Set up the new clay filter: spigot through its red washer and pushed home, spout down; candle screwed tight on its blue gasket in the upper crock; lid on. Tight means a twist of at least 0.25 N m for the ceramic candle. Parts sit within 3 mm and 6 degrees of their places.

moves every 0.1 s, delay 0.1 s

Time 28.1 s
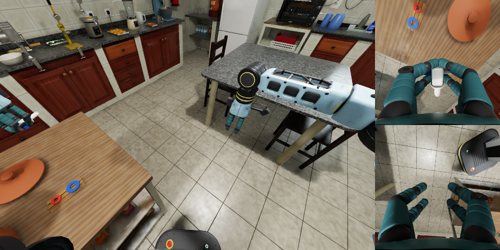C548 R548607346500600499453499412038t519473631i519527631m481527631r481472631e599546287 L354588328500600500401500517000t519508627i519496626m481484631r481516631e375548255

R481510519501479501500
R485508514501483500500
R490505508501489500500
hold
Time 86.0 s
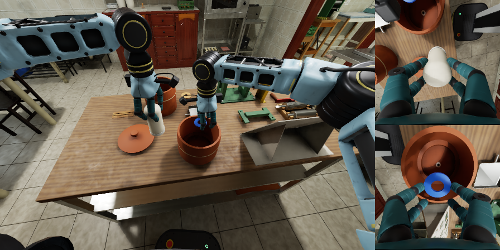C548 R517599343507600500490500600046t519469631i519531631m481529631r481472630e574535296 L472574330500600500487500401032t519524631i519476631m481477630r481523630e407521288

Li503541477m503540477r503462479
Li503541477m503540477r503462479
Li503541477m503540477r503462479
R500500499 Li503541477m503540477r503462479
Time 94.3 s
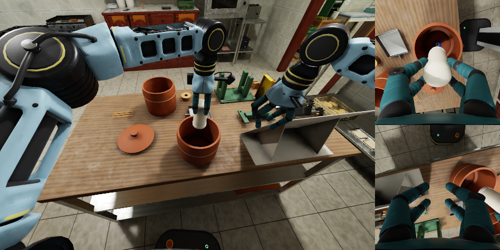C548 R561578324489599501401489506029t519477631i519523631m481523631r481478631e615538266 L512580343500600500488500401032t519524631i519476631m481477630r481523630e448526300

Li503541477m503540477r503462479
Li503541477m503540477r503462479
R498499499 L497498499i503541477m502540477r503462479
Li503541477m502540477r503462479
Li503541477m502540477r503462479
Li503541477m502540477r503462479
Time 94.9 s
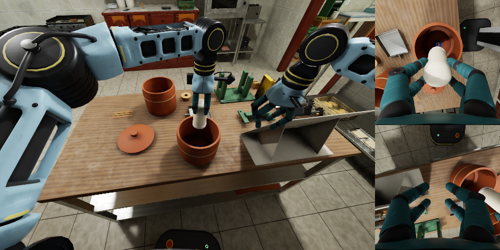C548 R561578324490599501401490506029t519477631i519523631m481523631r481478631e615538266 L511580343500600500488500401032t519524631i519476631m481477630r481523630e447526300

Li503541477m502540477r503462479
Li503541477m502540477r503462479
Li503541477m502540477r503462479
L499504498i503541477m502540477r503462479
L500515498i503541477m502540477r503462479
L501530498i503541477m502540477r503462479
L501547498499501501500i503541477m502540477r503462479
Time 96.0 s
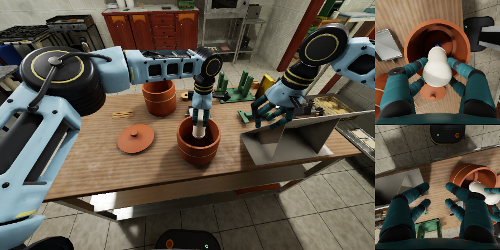C548 R561578324490599501401490506029t519477631i519523631m481523631r481478631e615538266 L512599343499600499488499401032t519524631i519476631m481477630r481523630e448533303

L498554497501500499500i502541477m502540477r503462479
L499539498i502541477m502540477r503462479
L499525498i502541477m502540477r503462479
Li502541477m502540477r503462479
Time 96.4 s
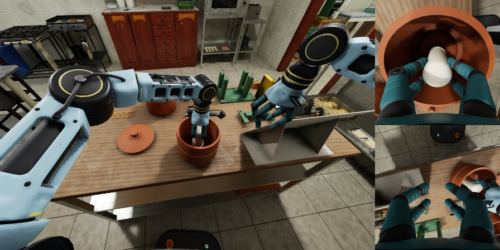C548 R561578324490599501401490506029t519477631i519523631m481523631r481478631e615538266 L512618343499600499488499401032t519524631i519476631m481477630r481523630e449542304

R499499498 Li502541477m502540477r503462479
Li502541477m502540477r503462480
Li502541477m502540477r503462480
Li502541477m502540477r503462479
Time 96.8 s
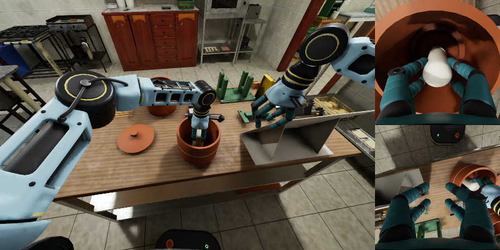C548 R561578324490599501401490506029t519477631i519523631m481523631r481478631e615538266 L512621343500600500488500401032t519524631i519476631m481477630r481523630e449544305

Li502541477m502540477r503462479
L498499499i502541477m502540477r503462479
Li502541477m502540477r503462480
L498501500i502541477m502540477r503462480
L499503500i502541477m502540477r503462480
L499504499i502541477m502540477r503462479
L499505499i502541477m502540477r503462479
L499505498i502541477m502540477r503462480
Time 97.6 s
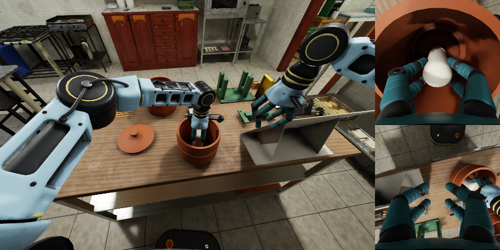C548 R561578324490599501401490506029t519477631i519523631m481523631r481478631e615538266 L512622343500600500488500401032t519524631i519476631m481477630r481523630e449544305

L498504498i502541477m502540477r503462480
Li502541477m502540477r503462480
L499500499i502541477m502540477r503462479
Li502541477m502540477r503462479
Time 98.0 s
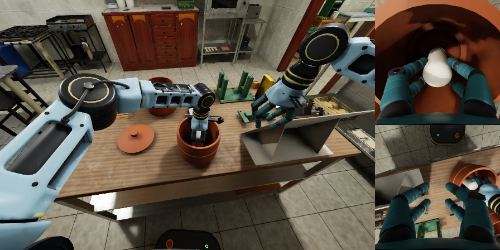C548 R561578324490599501401490506029t519477631i519523631m481523631r481478631e615538266 L512624343500600500488500401032t519524631i519476631m481477630r481523630e449545305

Li502541477m502540477r503462479
Li502541477m502540477r503462479
R499499499 Li502541477m502540477r503462479
L499499499500510500500i502541477m502540477r503462479
L499499499500530500500i502541477m502540477r503462479e501502500
L499499499500550500500i502541477m502540477r502462479
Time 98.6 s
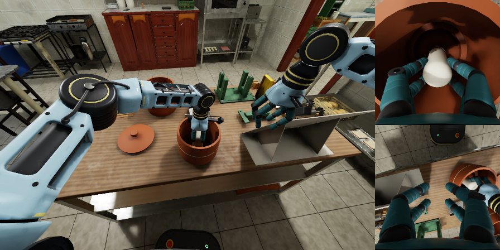C548 R561578324490599501401490506029t519477631i519523631m481523631r481478631e615538266 L512624343500600500486500401032t519524631i519476631m481477630r481523630e449545305

L499500499500563500500i502541477m502540477r502462479
L500500499500569500500i502541477m502540477r502462479e502507501
L500500499500570500500i502541477m502540477r502462479
L500500499500571500500i502541477m502540477r502462479
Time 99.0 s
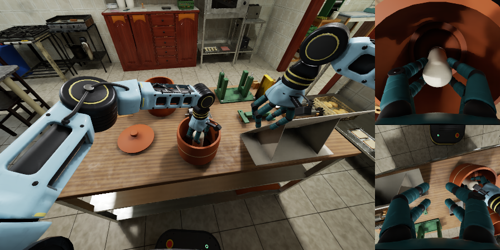C548 R561578324490599501401490506029t519477631i519523631m481523631r481478631e615538266 L512624343500600500432500427032t519524631i519476631m481477630r481523630e449547305

L499500498500571500500i502541477m502540477r502462479e500507501
L499500498500571500500i502541477m502540477r502462479
L499500498500571500500i502541477m502540477r502462480e502505501
L499500498500571500500i502541477m502540477r502462479
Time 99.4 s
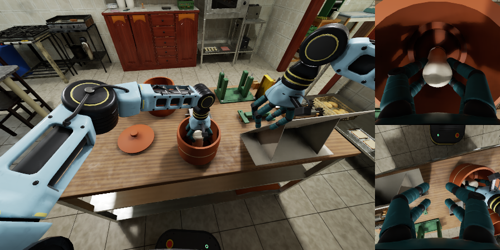C548 R561579324490599501401490506029t519477631i519523631m481523631r481478631e615538266 L512624343500600500400500496032t519524631i519476631m481477630r481523630e448549305

L499500498500571500500i502541477m502540477r502462479
L499500498500571500500i502541477m502540477r502462479e500506500
L499500498500571500500i502541477m502540477r502462479
L498500499500571500500i502541477m502540477r502462479e502502500
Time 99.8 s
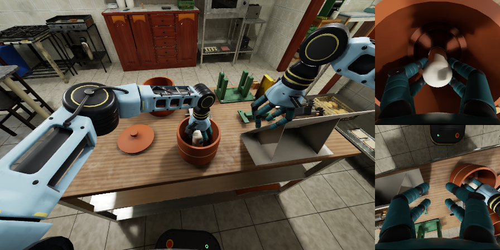C548 R561578324490599501401490506029t519477631i519523631m481523631r481478631e615538266 L512624343500600500426500568032t519524631i519476631m481477630r481523630e447550305

L498500499500571500500i502541477m502540477r502462479
L498500499500571500500i502541477m502540477r502462479
L498500499500571500500i502541477m502540477r502462480
L498500499500570500500i502541477m502540477r502462480e501505501
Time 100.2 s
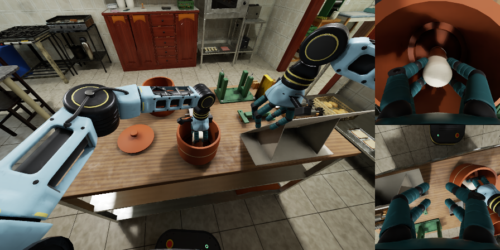C548 R561578324490599501401490506029t519477631i519523631m481523631r481478631e615538266 L512624343500600500496500600032t519524631i519476631m481477630r481523630e447551306

L498500499500570500500i502541477m502540477r502462480
L498500499500561500500i502541477m502540477r502462479
L498500499499541500500i502541477m502540477r502462479
Li502541477m502540477r502462480
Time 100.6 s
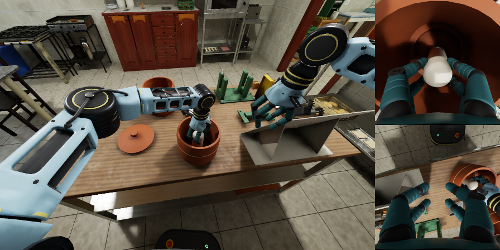C548 R561578324490599501401490506029t519477631i519523631m481523631r481478631e615538267 L512624343500600500566500575032t519524631i519476631m481477630r481523630e447553306

Li502541477m502540477r502462480
Li502541477m502540477r502462480
Li502541477m502540477r502462479
L498501500t499479492i502535483m502534483r502468485
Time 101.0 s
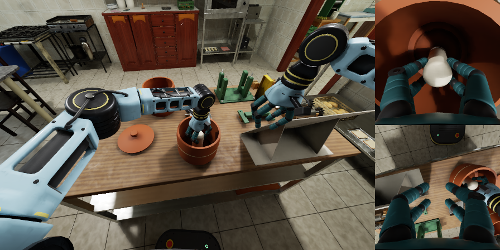C548 R561578324490599501401490506029t519477631i519523631m481523631r481478631e615538267 L512624343500600500578500562032t519524631i519476631m481477630r481523630e447553306

L498501500500499500500t500492498i501514496m501514496r501487496
L498501500500498500500t500501500i500499500m500499500r500501500e502498500
L498501500500497500500t500503500i500497500m500497500r500503500
L498501500500494500500t500504500i500495500m500495500r500504500
L499500500500476500500t500506500i500494500m500493500r500507500
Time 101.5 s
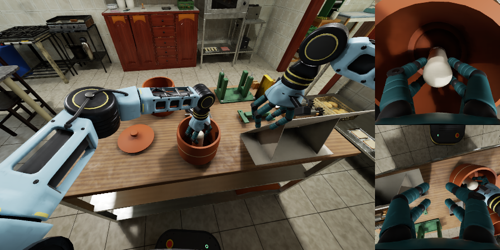C548 R561578324490599501401490506029t519477631i519523631m481523631r481477631e615538267 L512624344500600500577500564038t519527631i519473631m481474631r481526630e447553306

L499500499500455500500i500494500m500493500r500507500
L499499498500438500500i500497500m500496500e502498500
L499499498500430500500r500502500
Re500499500 L499499498501427500500e503495500
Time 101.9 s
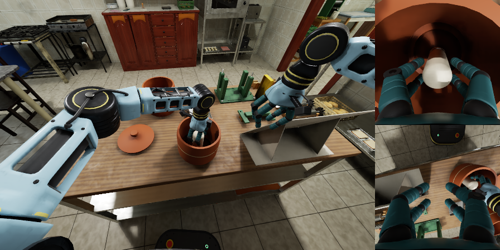C548 R561578324490599501401490506029t519477631i519523631m481523631r481478631e615538266 L512625343500600500539500592048t519532631i519468631m481468631r481533630e447553305

L499499499500425500500
L499499499500425500500
L499499499500425500500e503495499
L499499499500426500500
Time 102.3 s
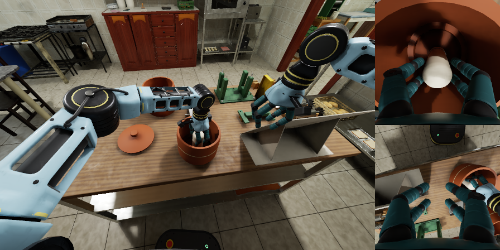C548 R561578324490599501401490506029t519477631i519523631m481523631r481478631e615538266 L512625343500600500460500591048t519532631i519468631m481468631r481533630e447551306

L499499499500426500500
L499500499500425500500e503496499
L499500499500425500500
L499499499500425500500
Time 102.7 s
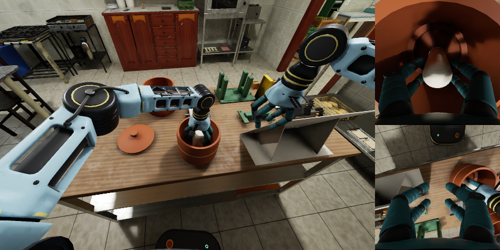C548 R561579324490599501401490506029t519477631i519523631m481523631r481477631e615538266 L512625343500600500405500532048t519532631i519468631m481468631r481533630e448550306

L499499499500426500500e503496499
L499499499500426500500
L499499499500426500500
L498499498500425500500e504495500
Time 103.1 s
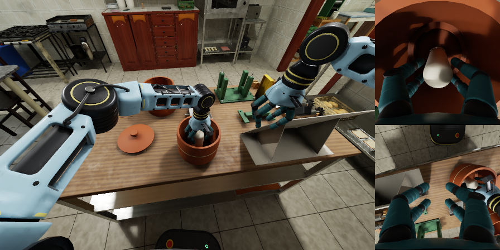C548 R561578324490599501401490506029t519477631i519523631m481523631r481478631e615538266 L512624344500600500412500453048t519532631i519468631m481468631r481533630e448548305

L498499499500425500500
L499499499501425500500
L499500499501425500500e505494499
L499500499500426500500
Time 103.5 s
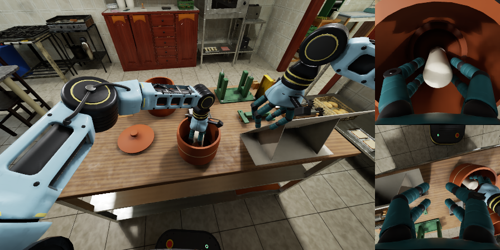C548 R561578324490599501401490506029t519477631i519523631m481523631r481478631e615538266 L512625343500600500465500406048t519532631i519468631m481468631r481533630e449547305

L499499498500426500500
L499499499500426500500e506493498
L499499499500425500500
L498499499500425501500
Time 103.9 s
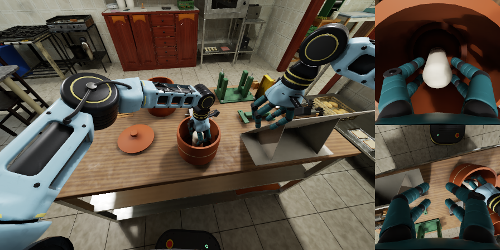C548 R561578324490599501401490506029t519477631i519523631m481523631r481478631e615538266 L512625343500600500554500416048t519532631i519468631m481468631r481533630e450545305

L499499499501425501500t499496500i500505500m500504500r500496500e507494498
L499499498501426500500t499495500
L499500498501428500500m500505500r500495500e507492498
L499499499500446500500t500496500i500505500m500504500r500496500
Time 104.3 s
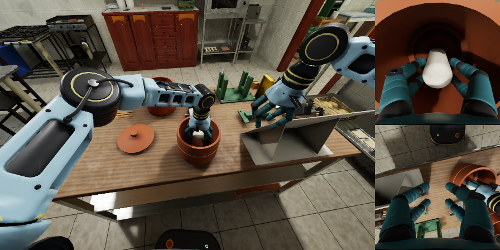C548 R561578324490599501401490506029t519477631i519523631m481523631r481478631e615538266 L512625343500600500598500483041t518529631i519471631m481470631r481530631e452542304

L499499499500468500500t500496500i500505500m500504500r500496500
Lt500496500i500499500m500504500r500496500
Lt500501500i500499500m500499500r500496500
Lt500491498i500515496m500514497r500487497
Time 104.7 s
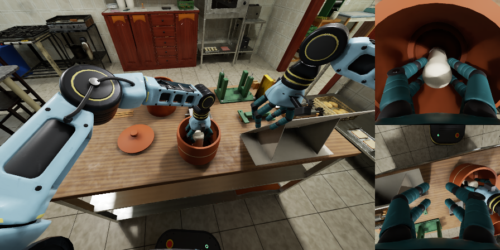C548 R561578324490599501401490506029t519477631i519523631m481523631r481478631e615538266 L512625343500600500598500520037t518526631i519473631m481472631r481527631e453540303

Lt500481494i500532488m500529489r500473490
L498499499500511500500t500480493i500533487m500532488r500471489
L499499499500532500500i500531487m500529488r500472488
L499499499500553500500i500530487e499508502
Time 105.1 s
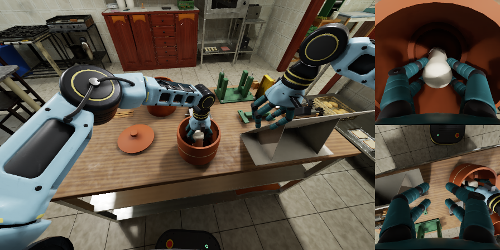C548 R561578324490599501401490506029t519477631i519523631m481523631r481478631e615538266 L512625343500600500599500515032t519524630i519476631m481476631r481525631e453540304

L499499499500566500500t500480493i500532486m500530487r500470487
L499499499500572499500t500478491i500535483m500534484r500466484
L499499499500574499500t500475489i500539479m500537481r500463481e496508502
L499499499500575499500i500540477m500539479r500461479
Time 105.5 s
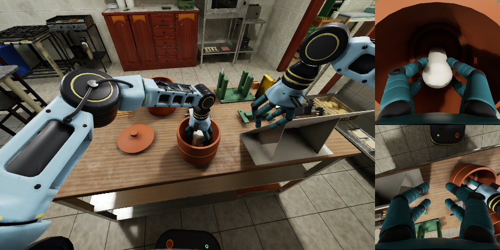C548 R561578324490599501401490506029t519477631i519523631m481523631r481478631e615538266 L512625343500600500585500447031t519523630i519476631m481476630r481524630e451542304

L499499499500575500500t499475489i500540478
L499499499500574500500m500538480e497508501
L499499499499574500500
L499499499499574500500e500508501
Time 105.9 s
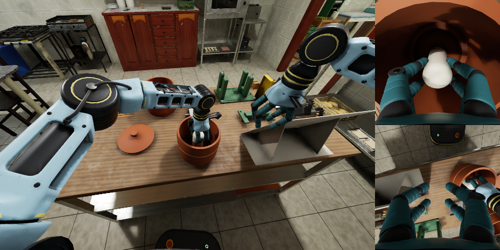C548 R561578324490599501401490506029t519477631i519523631m481523631r481478631e615538266 L512625343499600500519500402030t519523630i519476631m481476630r481524630e450545305

L499499499499575499500
L498499499499575499500e499506501
L499499499499575500500
L499499499500574500500
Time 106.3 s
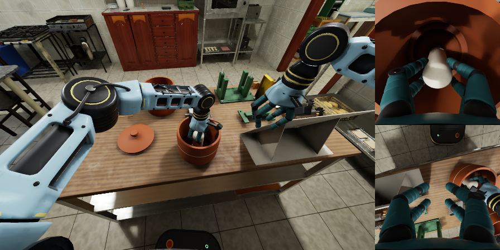C548 R561578324490599501401490506029t519477631i519523631m481523631r481478631e615538266 L512625343500600500441500419031t519523630i519476631m481476630r481524630e449547305

L499499499500574500500e499505500
L499499499499574500500
L499499499499575500500
L499499499499575500500e500507500
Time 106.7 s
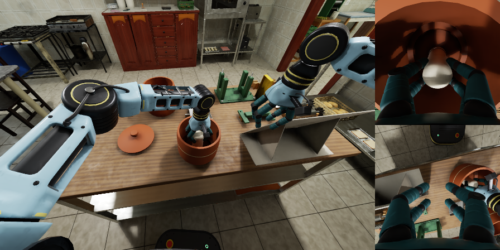C548 R561578324490599501401490506029t519477631i519523631m481523631r481478631e615538266 L512625343500600500401500488031t519523630i519476631m481476630r481524630e448549305

L499499499500575500500
L499499499500575500500e502503500
L499499499500574500500
L499499499500574500500
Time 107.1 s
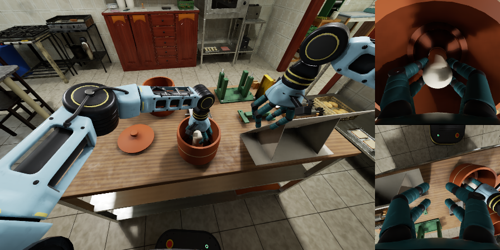C548 R561578324490599501401490506029t519477631i519523631m481523631r481478631e615538266 L512625343500600500424500565031t519523630i519476631m481476630r481524630e448550306

L499499499500574500500e502503500
L499499499500575500500
L499499499500575500500
L499499499500575500500
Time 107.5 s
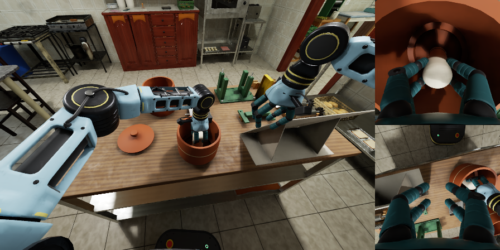C548 R561578324490599501401490506029t519477631i519523631m481523631r481478631e615538266 L512625343500600499496501600030t519523630i519476631m481476630r481524630e447551305

L499499499500575500500e501503500
L499499499501564500500
L499498499501543500500
hold
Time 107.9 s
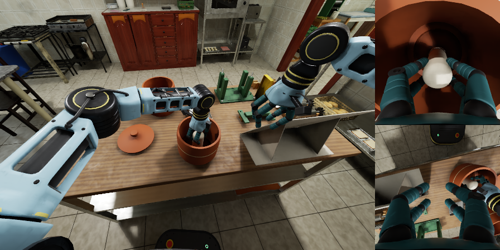C548 R561578324490599501401490506029t519477631i519523631m481523631r481478631e615538266 L512625343500600500567500574030t519523630i519476631m481476630r481524630e447553306

hold
Lt499480493i501534484m501532485r501467485
Lt499483494i501529487m501528488r501472488
Lt499486496i501524491m501523492r501477491
L499498499500499500500t500495499i500510498m500509498r500491498
